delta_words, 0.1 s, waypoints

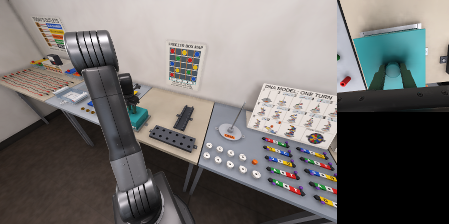R -242 546 623, -2 100 1, 89 2 -46, 30. Base. Camera 1443, 0 67 75, 100 0 0

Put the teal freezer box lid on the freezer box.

R up 2 away 1 tipaway 0 close 30 B500500500
